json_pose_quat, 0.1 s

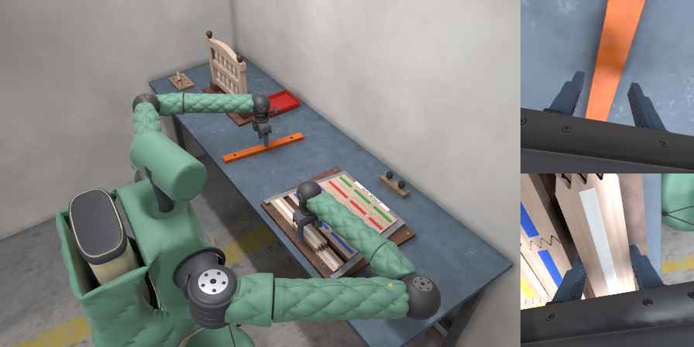R 542 12 795, 0 0 -100, -100 -6 0, 54. L 665 587 798, 0 0 -100, -10 -99 0, 58. Camera -50 -843 2068, 32 66 -68, 88 -48 -6
{"right": {"position": [0.542, 0.012, 0.795], "rotation": [0.002, 0.726, -0.687, 0.000], "gripper": 0.054}, "left": {"position": [0.665, 0.587, 0.798], "rotation": [0.001, -0.999, 0.050, 0.000], "gripper": 0.058}}

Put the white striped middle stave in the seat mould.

{"right": {"position": [0.542, 0.011, 0.779], "gripper": 0.041}, "left": {"position": [0.666, 0.587, 0.770], "rotation": [0.001, -0.999, 0.050, -0.001]}}
